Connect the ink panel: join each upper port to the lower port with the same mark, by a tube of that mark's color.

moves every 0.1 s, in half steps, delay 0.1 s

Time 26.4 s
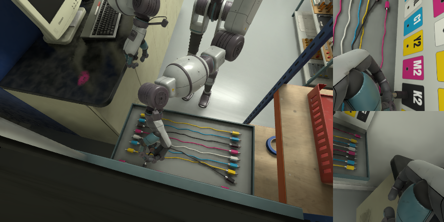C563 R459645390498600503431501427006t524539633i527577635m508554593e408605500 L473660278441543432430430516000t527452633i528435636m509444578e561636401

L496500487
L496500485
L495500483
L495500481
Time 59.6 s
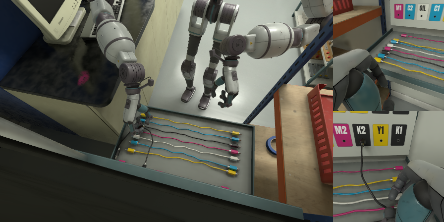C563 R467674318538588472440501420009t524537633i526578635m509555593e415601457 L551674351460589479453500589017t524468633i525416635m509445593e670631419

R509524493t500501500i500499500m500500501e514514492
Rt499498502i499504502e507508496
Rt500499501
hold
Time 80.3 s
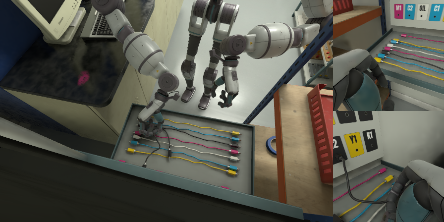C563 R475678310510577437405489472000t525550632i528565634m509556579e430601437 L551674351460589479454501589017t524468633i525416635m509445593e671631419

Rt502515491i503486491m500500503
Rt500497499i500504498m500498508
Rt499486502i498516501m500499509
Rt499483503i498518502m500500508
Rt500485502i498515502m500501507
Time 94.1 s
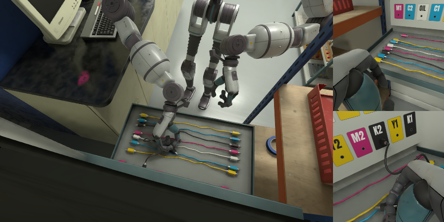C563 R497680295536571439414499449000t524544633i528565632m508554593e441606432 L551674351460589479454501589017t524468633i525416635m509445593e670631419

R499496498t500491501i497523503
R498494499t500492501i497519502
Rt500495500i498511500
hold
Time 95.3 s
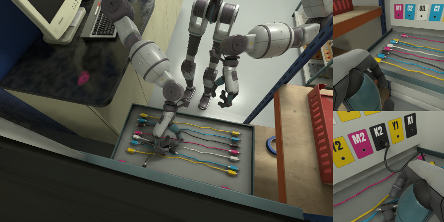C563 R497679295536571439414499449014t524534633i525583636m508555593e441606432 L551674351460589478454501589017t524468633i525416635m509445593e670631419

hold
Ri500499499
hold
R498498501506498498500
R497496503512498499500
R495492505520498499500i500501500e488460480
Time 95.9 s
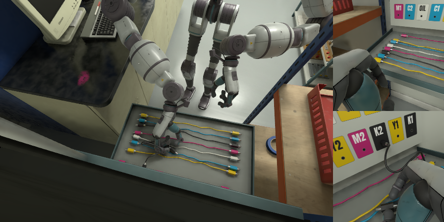C563 R497679295536572440414500448013t524534633i526581635m508554593e440605431 L551674351460589479454500589017t524468633i525416635m509445593e670631419

R494494508529496498500
R492492508531496500500
R494498510531496498500
R496502507522496498500
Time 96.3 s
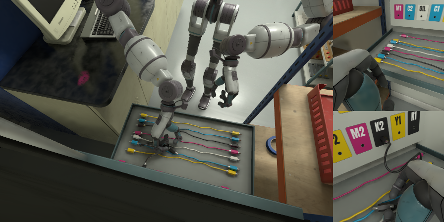C563 R496678297538580454416510447014t524534633i526582635m508555593e438597427 L551674351460589478453501589017t524468633i525416635m509445593e670631419

R497504505514498498500
Ri499501501
hold
hold
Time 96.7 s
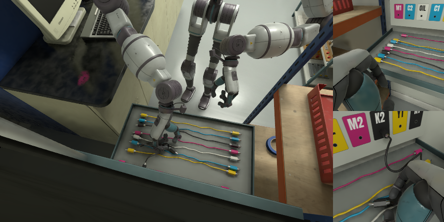C563 R496679299540584464416517448014t524534633i526582635m508555593e438594425 L551674351460589479454500589017t524468633i525416635m509445593e670631419

R500502500502500499500
R501506502
R500508500
R500510500i500499499
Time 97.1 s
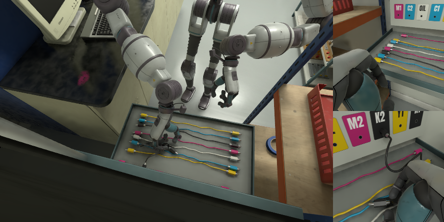C563 R496679299540585464416517448014t524534633i525583636m508555593e438594425 L551674351460589478454501589017t524468633i525416635m509445593e670631419

R500508500e501498498
R500508500
R498506501
R498506501
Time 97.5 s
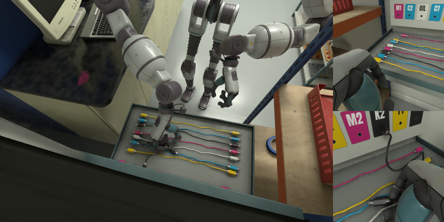C563 R496681299540584464416517448014t524534633i526582635m508554593e439594425 L551674351460589479454501589017t524468633i525416635m509445593e670631419

R500504500
R500500500
hold
Ri500501501
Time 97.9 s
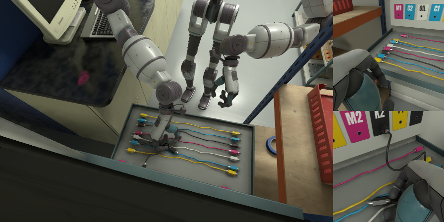C563 R496681299540585464416517448014t524534633i526582635m508554593e439595425 L551674351460589479454501589017t524468633i525416635m509445593e670631419

hold
hold
hold
R498502494497496503500
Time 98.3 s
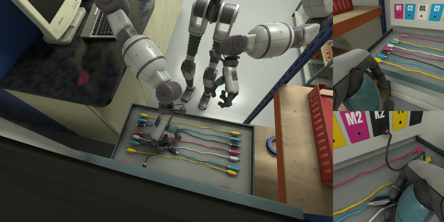C563 R495681299540585464416517448014t524534633i526582636m508554593e439594425 L551674351460589479454501589017t524468633i525416635m509445593e670631419

R499502488493494504500
R497502480491492505500
R497502474488488503500i499500500
R496502470490486503500
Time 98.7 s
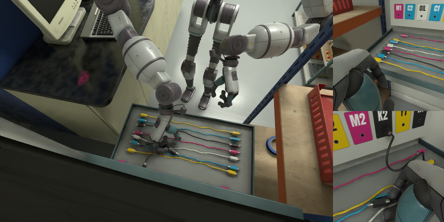C563 R495682297539584462418513444014t524534633i526582636m508554593e440595425 L551674351460589479454501589017t524468633i525416635m509445593e670631419

R496504472492486500500
R497502476494488500500
R499502482496492499500
R499500490498496501500
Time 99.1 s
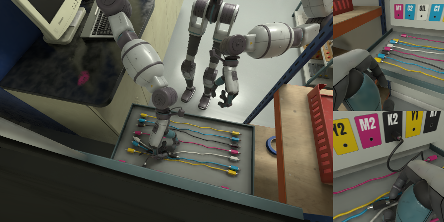C563 R494682291542582461424508436014t524534633i526582635m508554593e441596424 L551674351460589478454501589017t524468633i525416635m509445593e670631419

hold
hold
R503492497503496503500i500500499e501480487
R509484493507490509500
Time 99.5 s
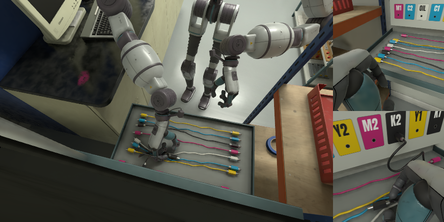C563 R494682289542582461425507435014t524534633i526582636m508554593e442596424 L551674351460589479454500589017t524468633i525416635m509445593e670631419

R520482482511482516500
R530492479514480521500
R531500483511484518500
R524508496507490511500
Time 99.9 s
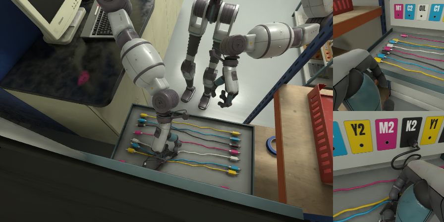C563 R498679287537588471431505427014t524534633i526582635m508554593e445589417 L551674351460589478453501589017t524468633i525416635m509445593e670631419

R514514515
R507508525e488500508
R505504532i500501501
R505500534
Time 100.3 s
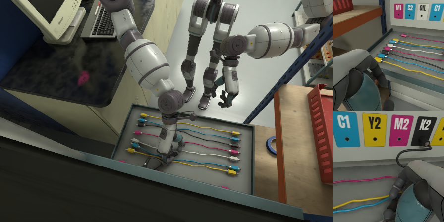C563 R502681289534591475435504425014t524534633i526582635m508554593e447588416 L551674351460589479454500589017t524468633i525416635m509445593e671631419

R508502535
R509500533
R506500528i499499500
R505500519e489496505
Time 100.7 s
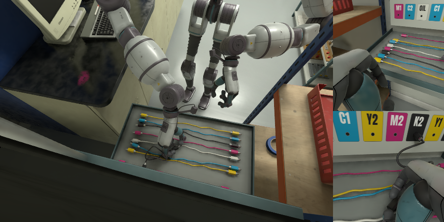C563 R503681296534591475434504425014t524534633i526583636m508554593e442589419 L551674351460589479454500589017t524468633i525416635m509445593e671631419

hold
R501500502
Ri500500499
hold
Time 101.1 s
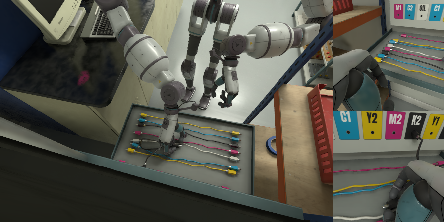C563 R503681299534591475434504425014t524534633i526582636m508554593e441588420 L551674351460589479454501589017t524468633i525416635m509445593e671631419

hold
hold
hold
R491500498498492501500
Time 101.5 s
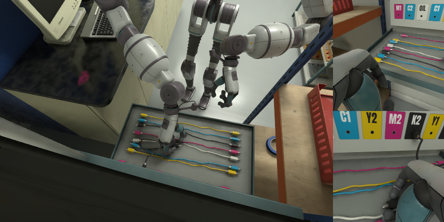C563 R503681299534591475434504425014t524534633i526582635m508554593e441588420 L551674351460589479454501589017t524468633i525416635m509445593e670631419

R484502494496482501500
R476502488496478499500
R478502481498478499500
R482500472498484499500
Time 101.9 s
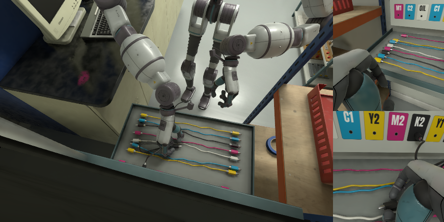C563 R501682298536590477442502418014t524534633i526582635m508554593e439587421 L551674351460589479454501589017t524468633i525416635m509445593e671631419

R490500465498488499500e516484481
R494500471499492498500
R496498476499494498500
R495502489i500500501
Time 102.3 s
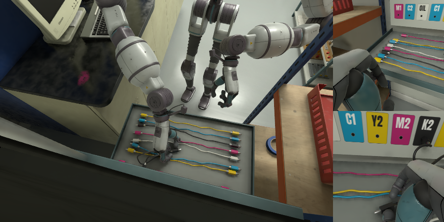C563 R498681291539589479451501413014t524534633i526582635m508554593e441584418 L551674351460589478453501589017t524468633i525416635m509445593e670631419

hold
hold
hold
R505500505496498493500t500501500i500499500
